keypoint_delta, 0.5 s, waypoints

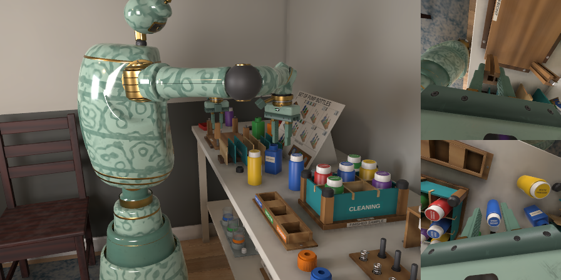R 221 333 1156, 0 100 0, -64 0 76, 40. L 17 410 1713, -1 100 0, 98 1 18, 25. Base. Camera 1325, -1 27 96, 100 4 0

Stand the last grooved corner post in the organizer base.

R500500500 L499537500476501495526501504 B500500500
